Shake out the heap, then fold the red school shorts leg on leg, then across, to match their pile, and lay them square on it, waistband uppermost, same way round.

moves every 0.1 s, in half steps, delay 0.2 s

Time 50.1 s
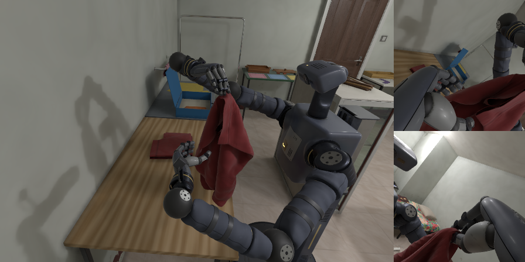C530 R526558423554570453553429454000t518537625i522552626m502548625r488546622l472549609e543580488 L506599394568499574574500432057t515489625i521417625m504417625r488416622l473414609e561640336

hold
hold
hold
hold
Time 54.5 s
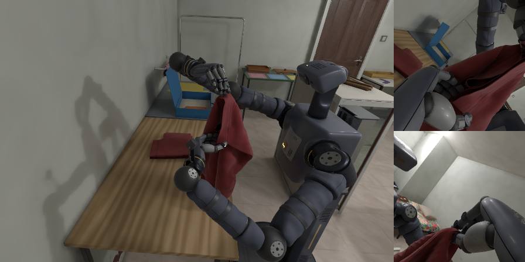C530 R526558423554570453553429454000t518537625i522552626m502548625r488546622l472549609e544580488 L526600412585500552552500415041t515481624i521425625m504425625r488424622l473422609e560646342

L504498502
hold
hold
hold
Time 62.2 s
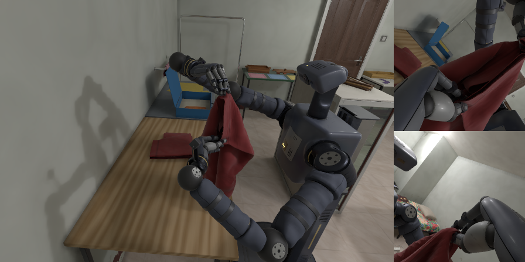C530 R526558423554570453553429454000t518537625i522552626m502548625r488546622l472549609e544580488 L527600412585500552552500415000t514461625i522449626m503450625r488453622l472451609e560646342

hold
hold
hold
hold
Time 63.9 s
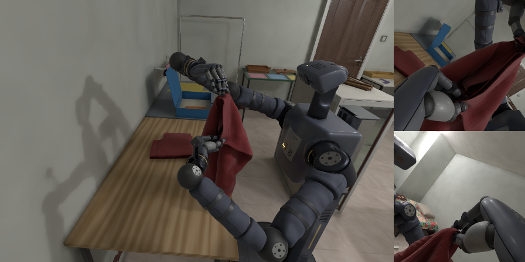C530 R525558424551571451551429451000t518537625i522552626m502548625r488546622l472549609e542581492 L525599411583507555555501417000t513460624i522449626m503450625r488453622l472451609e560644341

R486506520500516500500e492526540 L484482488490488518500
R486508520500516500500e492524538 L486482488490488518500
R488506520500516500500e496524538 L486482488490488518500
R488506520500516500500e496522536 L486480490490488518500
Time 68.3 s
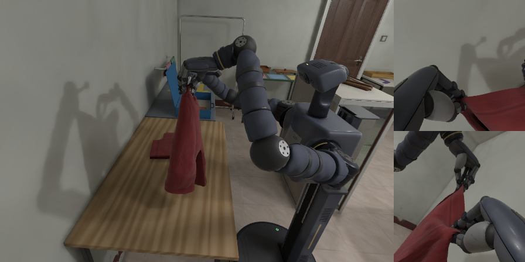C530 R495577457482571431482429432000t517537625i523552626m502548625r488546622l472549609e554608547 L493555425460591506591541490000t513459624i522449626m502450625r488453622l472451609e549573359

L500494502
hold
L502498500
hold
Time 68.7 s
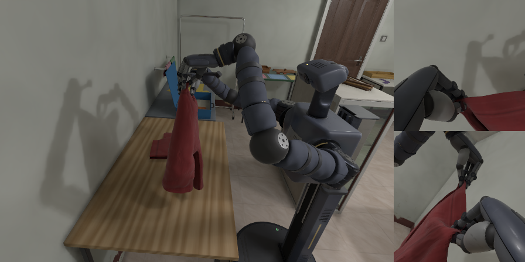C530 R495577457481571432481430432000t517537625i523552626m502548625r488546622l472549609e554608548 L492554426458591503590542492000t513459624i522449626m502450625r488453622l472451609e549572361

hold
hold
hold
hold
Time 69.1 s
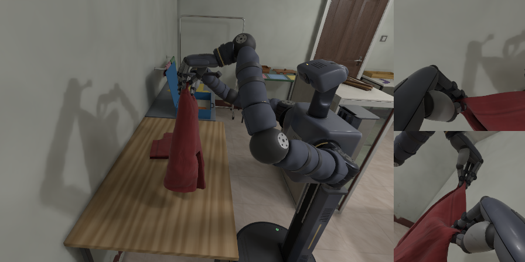C530 R495577457481571432481430432000t517537625i523552626m502548625r488546622l472549609e554608548 L492554426458591503590542491000t513459624i522449626m502450625r488453622l472451609e549572361

hold
hold
hold
hold
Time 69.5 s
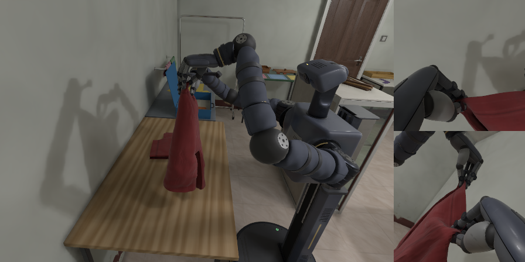C530 R495577457481571432481430432000t517537625i523552626m502548625r488546622l472549609e554608548 L492554426458591503590542491000t513459624i522449626m502450625r488453622l472451609e549572361

hold
hold
hold
hold
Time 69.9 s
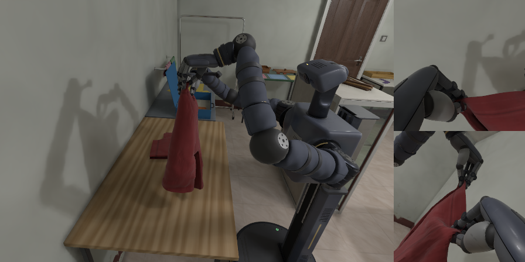C530 R495577457481571432481430432000t517537625i523552626m502548625r488546622l472549609e554608548 L492554426458591503590542491000t513459624i522449626m502450625r488453622l472451609e549572361

hold
hold
hold
hold
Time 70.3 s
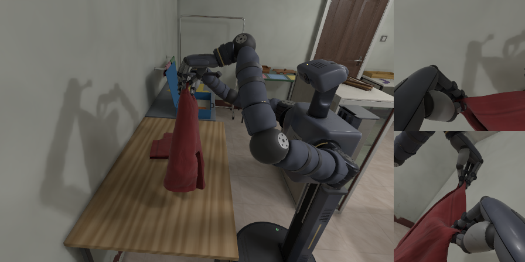C530 R495577457481571432481430432000t517537625i523552626m502548625r488546622l472549609e554608548 L492554426458591503590542491000t513459624i522449626m502450625r488453622l472451609e549572361

hold
hold
hold
hold
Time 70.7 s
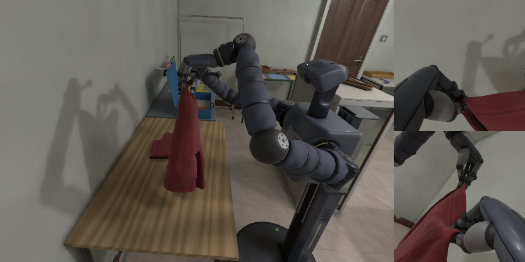C530 R495577457481571432481430432000t517537625i523552626m502548625r488546622l472549609e554608548 L492554426458591503590542491000t513459624i522449626m502450625r488453622l472451609e549572361

hold
R500500500t504544476m503489494r500501500
Rt501529487i497486494m502498498r499508501l498508502
Rt498498498i499510500m500518501r498524502l497520502
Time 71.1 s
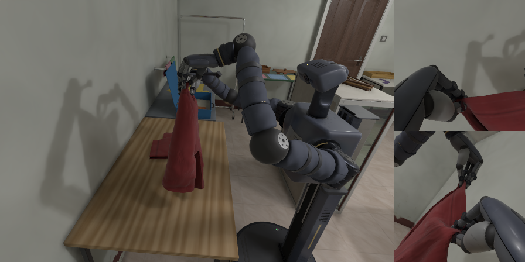C530 R495577457481571432481430432000t517537625i523552626m503549625r488546622l472549609e554608548 L492554426458591503590542491000t513459624i522449626m502450625r488453622l472451609e549572361

R502500500t498477499i500526500m500532500r499533501l500533500
Rt498470499i500526499m501530500r500524499
Rt499471499i499521498m501519499r502512498
Rt500488499i499510498r501507498l502507498
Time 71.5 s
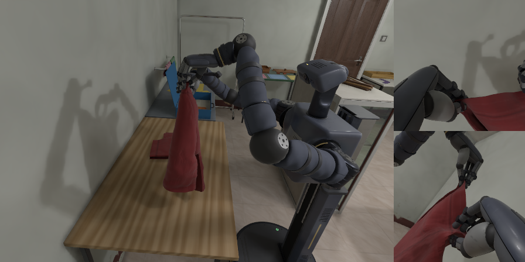C530 R495578457481571432481430432039t515521625i522573627m504576626r486576623l471578611e554608548 L492554426458591503590542491000t513459624i522449626m502450625r488453622l472451609e549572361

Rt500498500i500504500
Rr500504500
Rt500502500l500501500
hold
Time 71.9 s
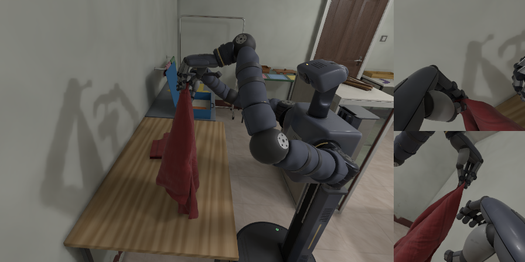C530 R495578457481571432481430431059t515509624i521583626m504583625r487583621l473585609e554608548 L492554426458591503590542491000t513459624i522449626m502450625r488453622l472451609e549572361

Rt500501500
hold
hold
hold
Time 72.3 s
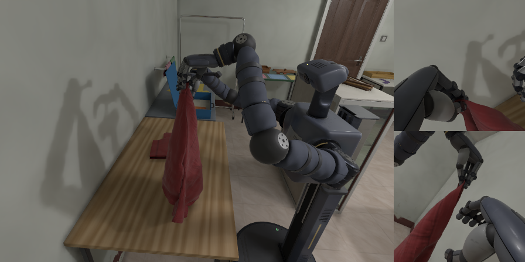C530 R495578457481571432481430431058t515510624i521583626m504583625r487584622l472586609e554608548 L492554426458591503590542491000t513459624i522449626m502449625r488453622l472451609e549572361

hold
R502494508498502500500 L502496500
R504488518498504500500 L502494500
R506478534500510500500 L502488500
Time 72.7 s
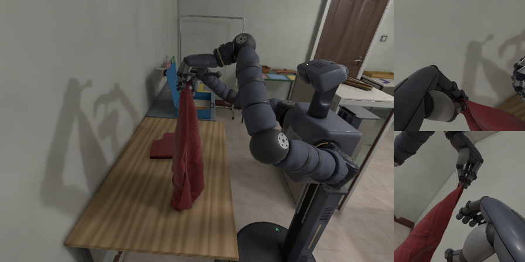C530 R495577458481571432481429432058t515511624i521583626m504583625r487584622l472586609e554608548 L492554426458591503590542491000t513459624i522449626m502449625r488453622l472451609e549572361

R508472548500516500500 L502484500
R510470556500518500500 L502482500
R508474556500520500500e536482538 L504482502
R506484546496518490500e534484534 L502484502e508490502
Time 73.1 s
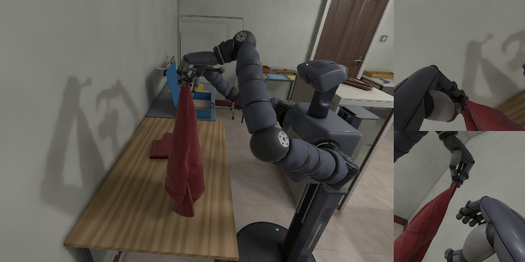C530 R496572467474571434474429434058t515511624i521583626m504583625r487584622l472586609e559606554 L492551425458591504590542492000t513459624i522449626m502450625r488453622l472451609e549570362

R502496538492516482500 L502486500
R498504530490512476500 L500488498
R498510528490512474500 L500490498502502500500
R498512528490512474500 L500488500
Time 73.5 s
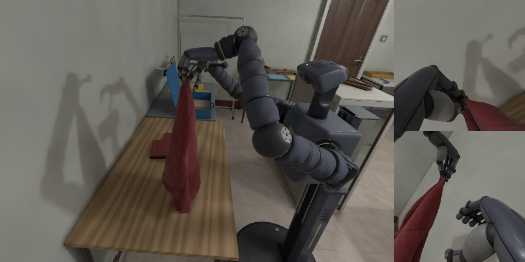C530 R497570476474570434458430442058t515511624i521583626m504583625r487584622l472586609e566604560 L493549426458591503590542491000t513459624i522449626m502450625r488453622l472451609e551568363

R498514528490512474500 L502490500
R500516526490512472500 L504490500
R500518526490512474500 L502490500
R498522522490512474500 L500490500
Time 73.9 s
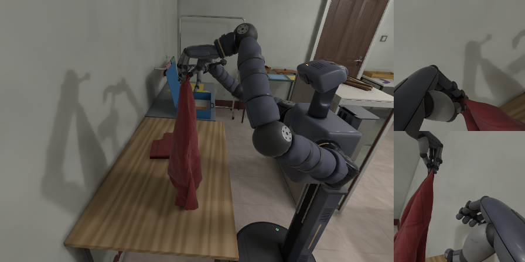C530 R496574483483569430438437453058t515511624i521583626m504583625r487584622l472586609e570605564 L493546426458591505590542491000t513459624i522449626m502450625r488453622l472451609e551568363

R498524520488512474500 L500492500
R498526520488512474500 L502494500
R498526520490510474500 L502492500
R498526516490510474500e520496512 L502492500
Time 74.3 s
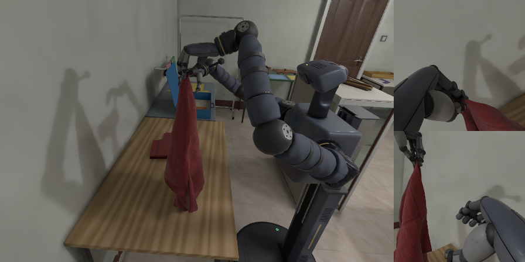C530 R496579487490565425423447465058t515511624i521583626m504583625r487584622l472586609e574606567 L492545426458591504590542491000t513459624i522449626m502450625r488453622l472451609e551567364

R498528514490512474500e522498514 L502492500
R498528512490512474500 L502492500
R498530510490512474500 L502490500
R498532510490512472500 L502492498
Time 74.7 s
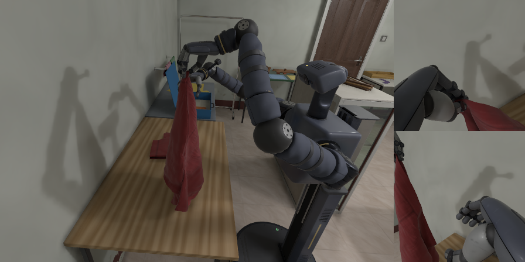C530 R496584490495561421412459474058t515511624i521583626m504583625r487584622l472586609e578606569 L492544426458591505590542491000t513459624i522449626m502449625r488453622l472451609e551566365

R498532508490512474500 L502492498
R498532504488510476500 L502492500
R498532502484508476500 L500490500
R498534502480504480500 L500490500
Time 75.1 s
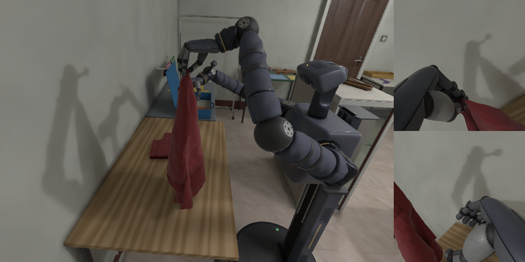C530 R495591491500555416404476485058t515511624i521583626m504583625r487584622l472586609e581607571 L493543426458591505590542491000t513459624i522449626m502450625r488453622l472451609e552565366

R498538502476502486500 L502490500
R496542502472500488500 L502490500
R496544502472500488500 L502490500
R496546502472500486500 L502490500
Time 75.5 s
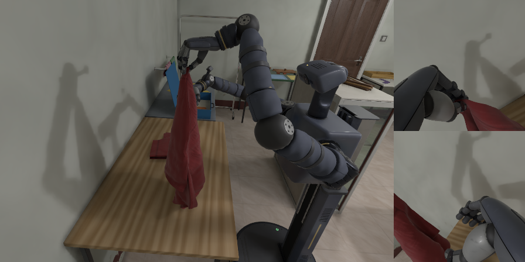C530 R495599491504539408402486490058t515511624i521583626m504583625r487584622l472586609e584613572 L492541426458591504590542491000t513459624i522449626m502450625r488453622l472451609e552564366

R496548500472500486500 L502488500
R496552500472500488500 L502488500
R496552500472500488500 L502490500
R496548502474500488500 L500490500
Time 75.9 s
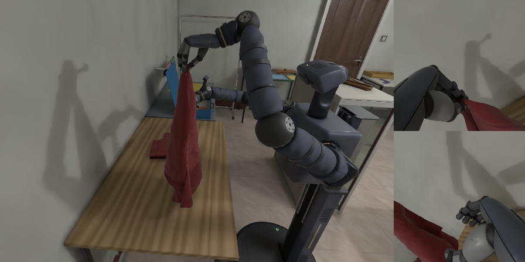C530 R494609491507518402401493492058t515511624i521583626m504583625r487584622l472586609e586621572 L493539426458591505590542491000t513459624i522449626m502450625r488453622l472451609e553563368

R496542500478500490500e504548490 L500490498
R498530500484500494500e502546488
R498518500490500496500e500532490 L502496498
R500508500e500512496 L502496500
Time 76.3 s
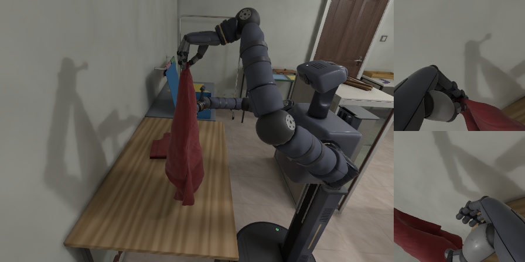C530 R493617491507501400400499493058t515511624i521583626m504583625r487584622l472586609e587631570 L492537426458591504590542491000t513459624i522449626m502450625r488453622l472451609e553562368

R502502498e500506498
L502498500
hold
hold
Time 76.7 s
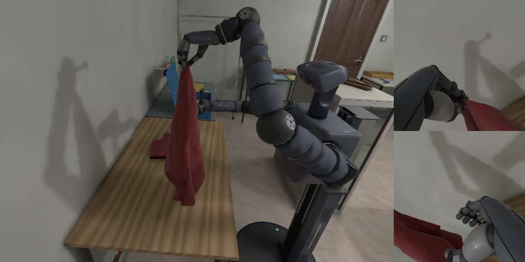C530 R493618491507500400400500493058t515511624i521583626m504583625r487584622l472586609e587633570 L492537426458591504590542491000t513459624i522449626m502450625r488453622l472451609e553562368

hold
hold
hold
hold
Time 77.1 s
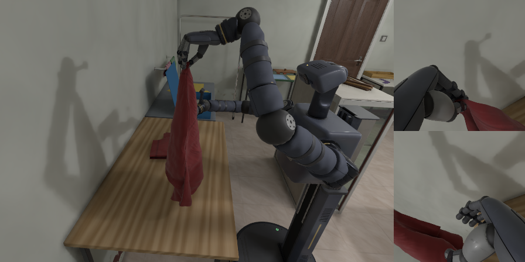C530 R493618491507500400400500493058t515511624i521583626m504583625r487584622l472586609e587633570 L492537426458591504590542491000t513459624i522449626m502449625r488453622l472451609e553562368

hold
hold
hold
hold
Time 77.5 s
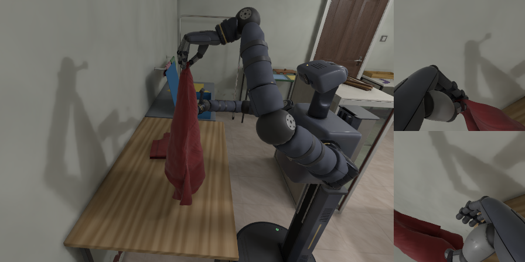C530 R493618491507500400400500493058t515511624i521583626m504583625r487584622l472586609e587633570 L492537426458591504590542491000t513459624i522449626m502450625r488453622l472451609e553562368

hold
hold
hold
hold
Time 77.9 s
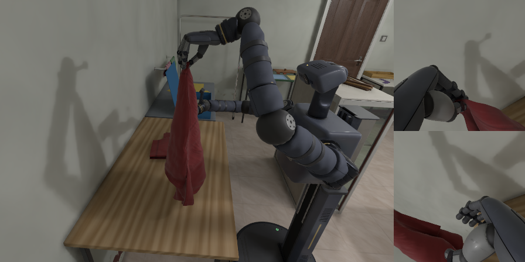C530 R493618491507500400400500493058t515511624i521583626m504583625r487584622l472586609e587633570 L492537426458591504590542491000t513459624i522449626m502450625r488453622l472451609e553562368

hold
hold
hold
hold
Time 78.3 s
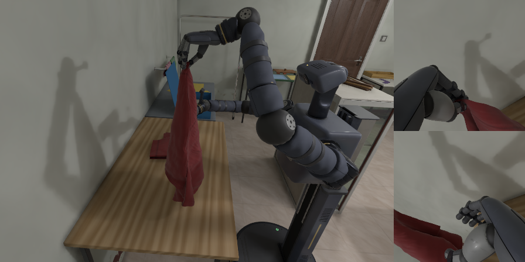C530 R493618491507500400400500493058t515511624i521583626m504583625r487584622l472586609e587633570 L492537426458591504590542491000t513459624i522449626m502450625r488453622l472451609e553562368

hold
hold
hold
hold
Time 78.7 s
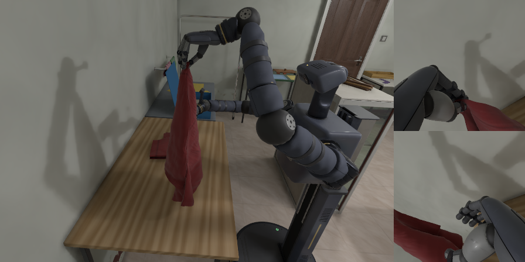C530 R493618491507500400400500493058t515511624i521583626m504583625r487584622l472586609e587633570 L492537426458591504590542491000t513459624i522449626m502449625r488453622l472451609e553562368

hold
hold
hold
hold
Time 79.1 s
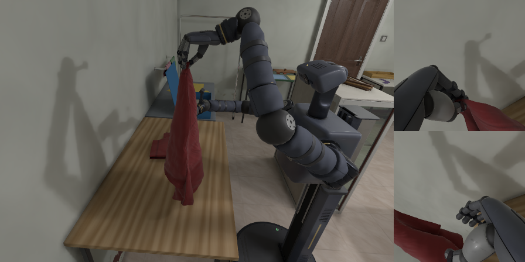C530 R493618491507500400400500493058t515511624i521583626m504583625r487584622l472586609e587633570 L492537426458591504590542491000t513459624i522449626m502450625r488453622l472451609e553562368

hold
hold
hold
hold
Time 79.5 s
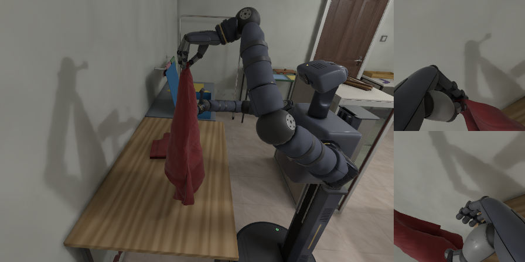C530 R493618491507500400400500493058t515511624i521583626m504583625r487584622l472586609e587633570 L492537426458591504590542491000t513459624i522449626m502450625r488453622l472451609e553562368

hold
hold
hold
hold
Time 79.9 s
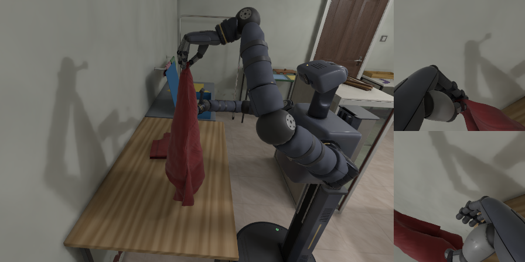C530 R493618491507500400400500493058t515511624i521583626m504583625r487584622l472586609e587633570 L492537426458591504590542491000t513459624i522449626m502449625r488453622l472451609e553562368

hold
hold
hold
hold
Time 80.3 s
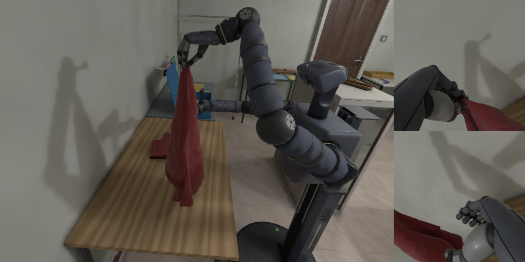C530 R493618491507500400400500493058t515511624i521583626m504583625r487584622l472586609e587633570 L492537426458591504590542491000t513459624i522449626m502449625r488453622l472451609e553562368

hold
hold
hold
hold
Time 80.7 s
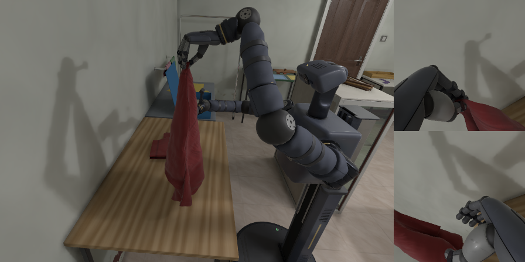C530 R493618491507500400400500493058t515511624i521583626m504583625r487584622l472586609e587633570 L492537426458591504590542491000t513459624i522449626m502450625r488453622l472451609e553562368

hold
hold
hold
hold
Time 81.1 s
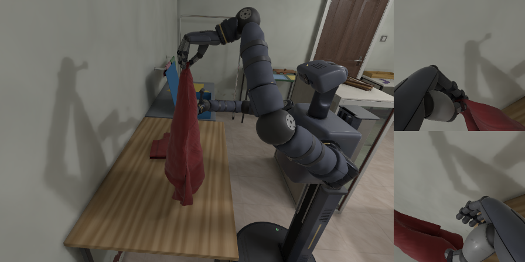C530 R493618491507500400400500493058t515511624i521583626m504583625r487584622l472586609e587633570 L492537426458591504590542491000t513459624i522449626m502449625r488453622l472451609e553562368

hold
hold
hold
hold
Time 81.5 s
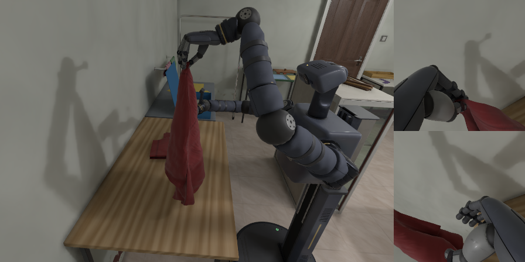C530 R493618491507500400400500493058t515511624i521583626m504583625r487584622l472586609e587633570 L492537426458591504590542491000t513459624i522449626m502449625r488453622l472451609e553562368

hold
hold
hold
hold
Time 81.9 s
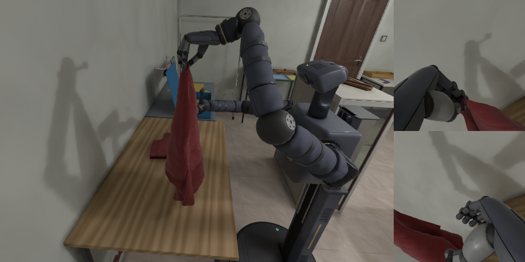C530 R493618491507500400400500493058t515511624i521583626m504583625r487584622l472586609e587633570 L492537426458591504590542491000t513459624i522449626m502450625r488453622l472451609e553562368

hold
hold
hold
hold
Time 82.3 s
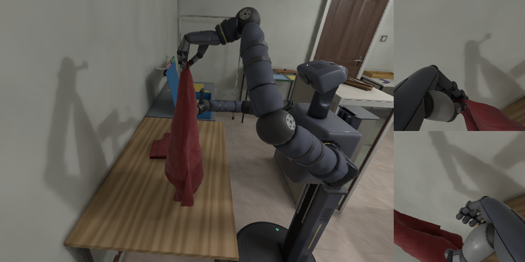C530 R493618491507500400400500493058t515511624i521583626m504583625r487584622l472586609e587633570 L492537426458591504590542491000t513459624i522449626m502449625r488453622l472451609e553562368

L502498500500502500500
L504498500500504500500
L506498498500510500500
L508496498500516502500
L508498500500520500500
L510498500500522500500
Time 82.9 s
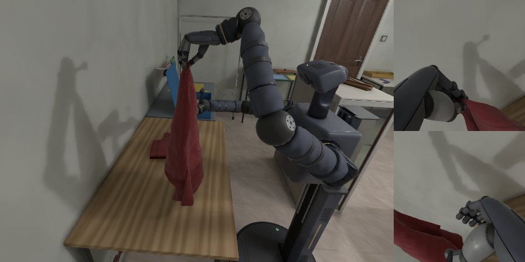C530 R493618491507500400400500493058t515511624i521583626m504583625r487584622l472586609e587633570 L493537426458591507590542486000t513459624i522449626m502449625r488453622l472451609e553563367

L510496500500522500500
L510496500500522500500
L510498500500522500500
L510498500500522500500
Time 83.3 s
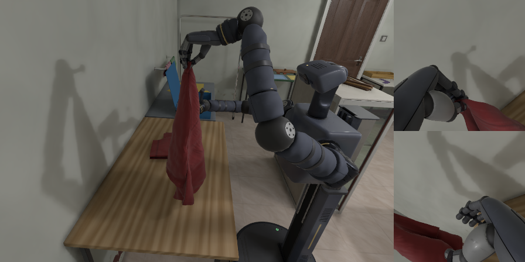C530 R493618491507500400400500493058t515511624i521583626m504583625r487584622l472586609e587633570 L495537426460591513586542472000t513459624i522450626m502449625r488453622l472451609e552566364

L510498500500522500500
L508498500502522500500
L508498500502524500500e500508488
L510496498500524500500
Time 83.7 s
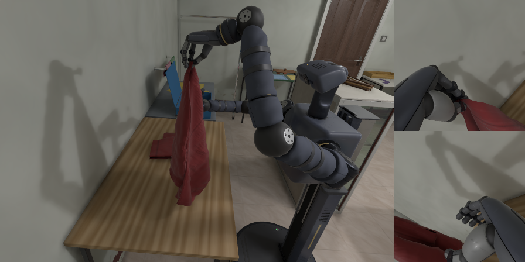C530 R493618491507500400400500493058t515511624i521583626m504583625r487584622l472586609e587633570 L497537426462591519580542458000t513459624i522450626m502449625r488453622l472451609e551568362

L510496498500522500500
L510496500500522500500
L508498500500522500500
L508498502500522500500
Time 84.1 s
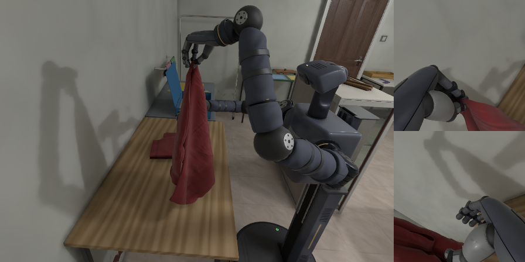C530 R493618491507500400400500493058t515511624i521583626m504583625r487584622l472586609e587633570 L499536426466590526572543445000t513459624i522450626m502449625r488453622l472451609e551570361

L510498500500522500500
L510498500500522500500
L510498500500524500500
L508498502500524500500
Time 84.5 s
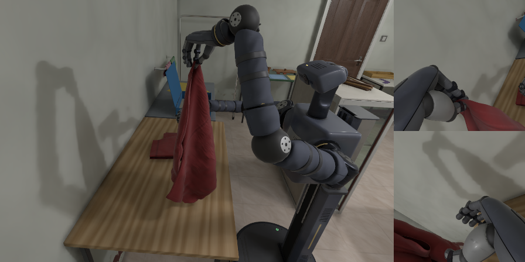C530 R493618491507500400400500493058t515511624i521583626m504583625r487584622l472586609e587633570 L501536427471590531562543434000t513459624i522450626m502449625r488453622l472451609e550571361

L508496502500522500500
L508496500500522500500
L510496500500522500500
L510498500500522500500
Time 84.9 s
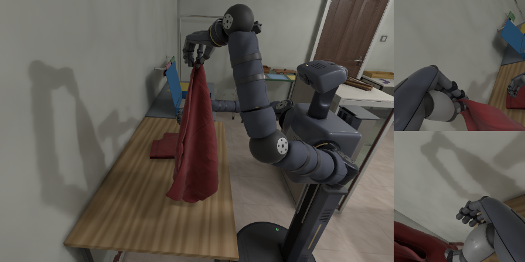C530 R493618491507500400400500493058t515511624i521583626m504583625r487584622l472586609e587633570 L502536427476590535550543424000t513459624i522450626m502449625r488453622l472451609e549572363

L508498500500520500500
L506498500500518500500
L506498500500512500500
L504498500500506500500
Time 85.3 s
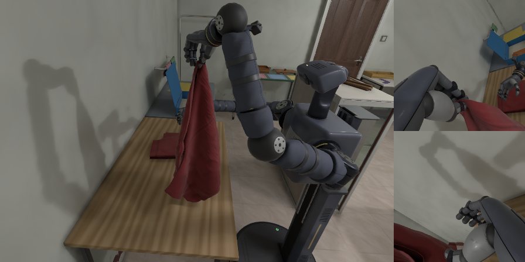C530 R493618491507500400400500493058t515511624i521583626m504583625r487584622l472586609e587633570 L504536427482591539537542417000t512459624i522450626m502449625r488453622l472451609e548572365

L502498500500504500500
L502498500
hold
hold
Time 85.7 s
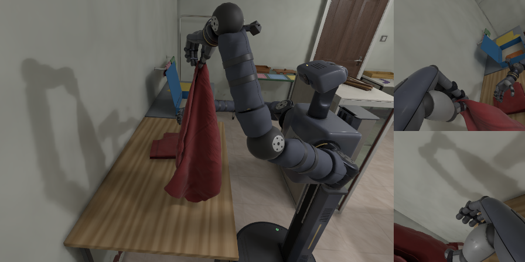C530 R493618491507500400400500493058t515511624i521583626m504583625r487584622l472586609e587633570 L505536427484590540533543416000t512459624i522450626m502449625r488453622l472451609e548572366

hold
hold
hold
hold
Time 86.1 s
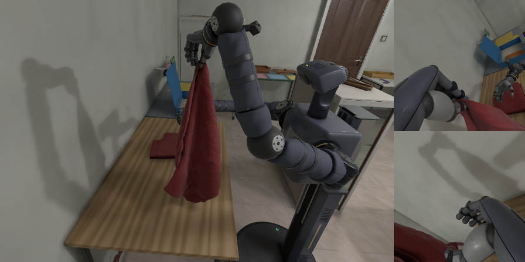C530 R493618491507500400400500493058t515511624i521583626m504583625r487584622l472586609e587633570 L505536428484590539533543416000t512459624i522450626m502449625r488453622l472451609e548572366

hold
hold
hold
hold
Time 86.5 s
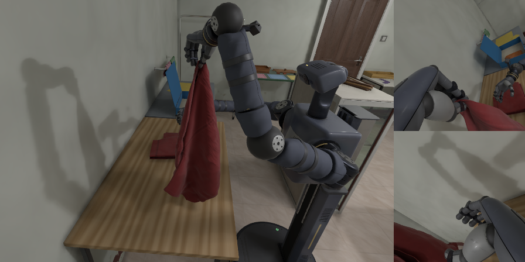C530 R493618491507500400400500493058t515511624i521583626m504583625r487584622l472586609e587633570 L505536428484591539533543416000t512459624i522450626m502449625r488453622l472451609e548572366

hold
hold
hold
hold
